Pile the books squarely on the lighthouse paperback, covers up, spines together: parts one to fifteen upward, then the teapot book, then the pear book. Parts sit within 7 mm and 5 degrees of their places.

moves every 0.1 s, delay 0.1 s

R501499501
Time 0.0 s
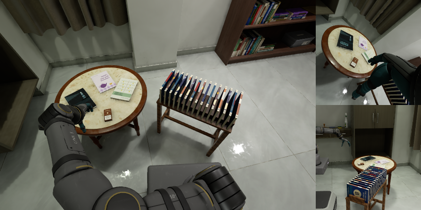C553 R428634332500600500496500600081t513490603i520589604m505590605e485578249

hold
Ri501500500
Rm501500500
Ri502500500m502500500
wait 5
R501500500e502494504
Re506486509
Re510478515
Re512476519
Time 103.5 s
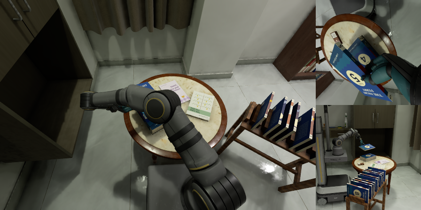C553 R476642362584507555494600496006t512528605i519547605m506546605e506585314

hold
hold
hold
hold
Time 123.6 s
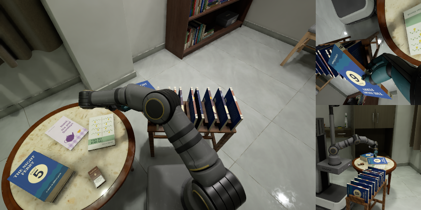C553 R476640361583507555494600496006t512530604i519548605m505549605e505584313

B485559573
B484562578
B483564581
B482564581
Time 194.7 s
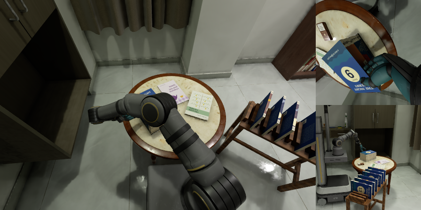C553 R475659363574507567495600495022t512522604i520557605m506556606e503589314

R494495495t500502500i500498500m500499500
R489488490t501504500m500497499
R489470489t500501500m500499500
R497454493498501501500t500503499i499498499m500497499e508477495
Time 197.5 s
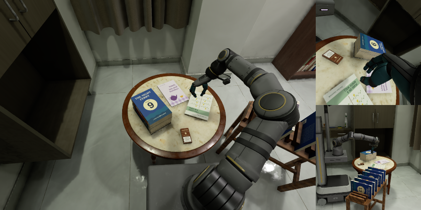C553 R556645376508599488401509508019t513524604i520554605m506555605e580582308

R546496508512517513500
R535497505509512510500
R520498503505507506500
hold
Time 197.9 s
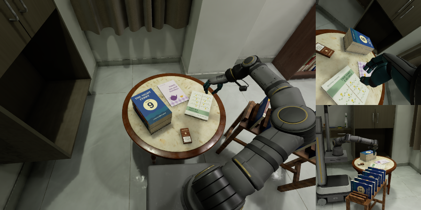C553 R571644379490600502404490527019t513524604i520554605m506555605e591587298

R502500501
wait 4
R499500500
hold
R499500500
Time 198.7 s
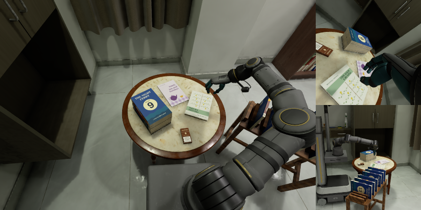C553 R571644380490599503404489527019t513524604i520554605m506555605e591587298

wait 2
B501497496
B504488484
R500500500 B508475466
B512463449
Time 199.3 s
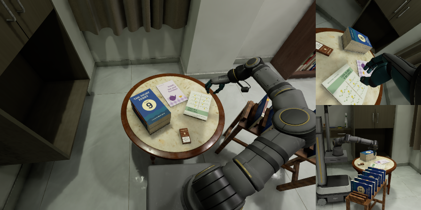C553 R571643380490599503404490527019t513524604i520554605m506555605e592587298

B514455438
B515451433
B515451433
B514455439
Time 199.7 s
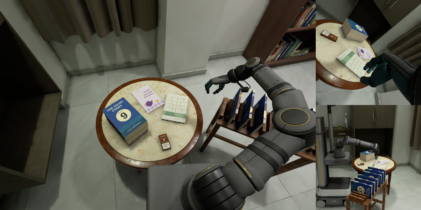C553 R571644379490599503404489527019t513524604i520554605m506555605e591587298

B511464451
B508476467
B504490485
hold
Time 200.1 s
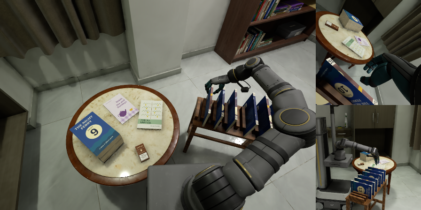C553 R571644379489599503404489527019t513524604i520554605m506555605e591587298

hold
hold
hold
hold
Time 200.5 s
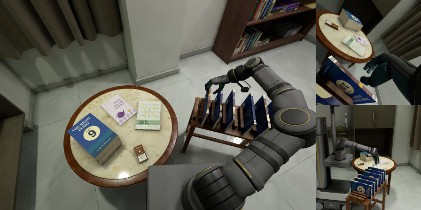C553 R571644379490599503404489527019t513524604i520554605m506555605e591587298

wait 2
R500506501
R500513502
R500522502
R500528502
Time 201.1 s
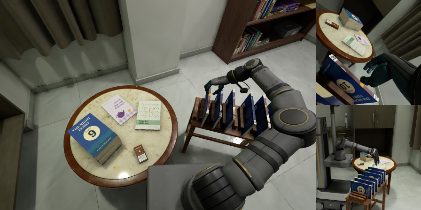C553 R571647380490599503404489527019t513524604i520554605m506555605e591589299

R500529502
R499525501
R500520501
R500516500
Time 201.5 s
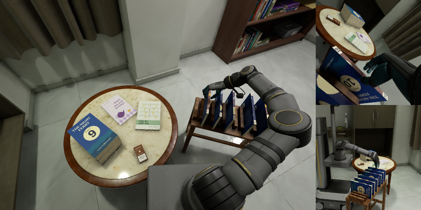C553 R571656380489599503404489527019t513524604i520554605m506555605e592593300

R500511500
hold
hold
hold
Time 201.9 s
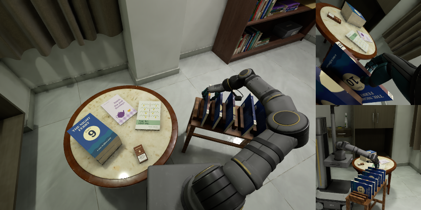C553 R571659380490599503404489527019t513524604i520554605m506555605e592594300

R499499500500500499500t500502500i500498500m500498500
R499499501t500504500i500496500m500495500
R498499501500500498500i500496500
Rt500504500i500495500m500495500
R498500500t500504500i500495500m500495500
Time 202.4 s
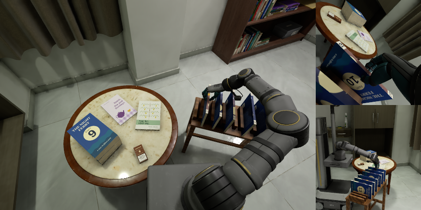C553 R570659381491600503404491527012t513527604i520551605m506551605e592594301

R499500500499500499500t500502500i500495500m500495500
R499500500t500501500i499499500m500499500
R499500501t501510497i499497498m499497498
R499499500500500499500t502518493i498493497m499494496
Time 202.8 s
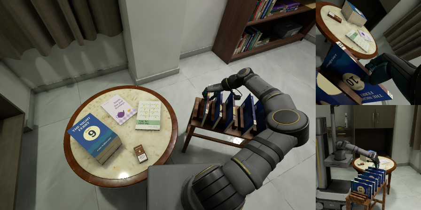C553 R570659381492600502404492527008t513527605i520548605m505548605e591593301

R499496500t502522491i498490496m499491495
R500488500500500497500
R502478500499500495500i498489496m500490495
R503460500498500494500
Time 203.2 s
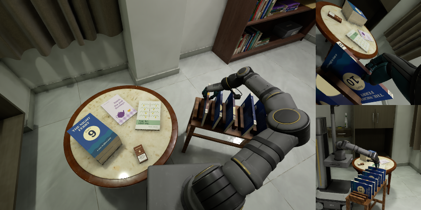C553 R570656381495600502404495527006t513530604i520548605m505548605e591590300

R502443499498500495500
R501428500
R499423500500499498500
R492430502499497497500
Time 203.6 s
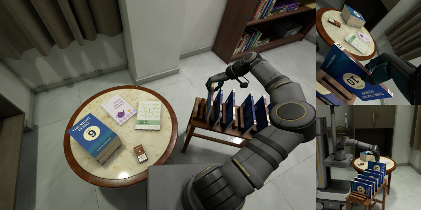C553 R571638380500600500404500527006t513529604i521547605m506548605e588583299

R483444505499495493500
R469472509498491488500
R459499512497488484500e474495523
R452518513497485481500e472500526
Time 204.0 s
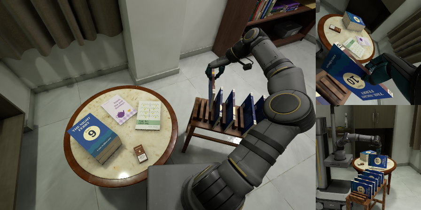C553 R563622383512599499402512518006t513529604i521547605m506548605e578575304

R450523513498485480500
R449523511499486479500
R450521508499487479500
R450519506500488479500
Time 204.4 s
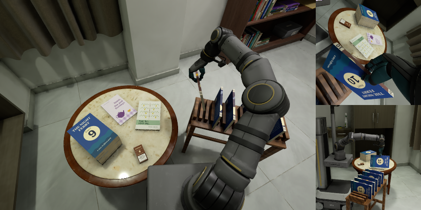C553 R547630387535594500406535502006t513529604i521547605m506548605e567575312

R451517504501488478500
R451514501502489478500
R451512498503489478500
R452508495503490478500
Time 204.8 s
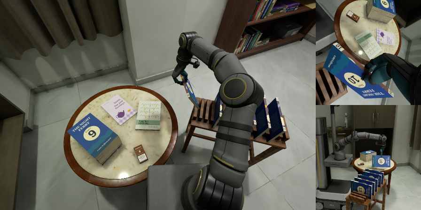C553 R533635388555583506417555491006t513529604i521547605m506548605e557575317

R452506492504490477500
R452503489505490477500
R452502486506490478500t503521491i497491496
R452499482506490479500e459502499
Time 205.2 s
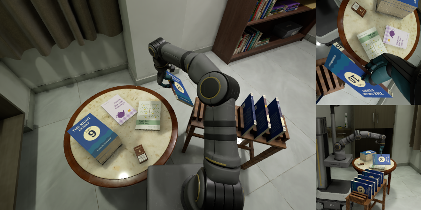C553 R515637385575563519439578485006t513529604i520547605m506547605e539574319

R453497479506491479500e459504497
R453495476507490479500e459504495
R453493474508490479500
R452491470508489480500
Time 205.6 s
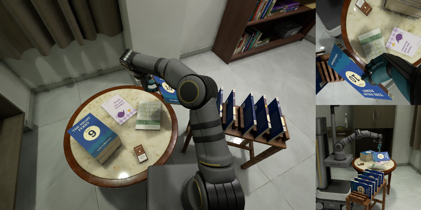C553 R501635379585544531459590486006t513529604i519547605m506547604e528575318

R452490468508488481500
R453489465509487482500
R456489466509488483500
R463491470508490486500
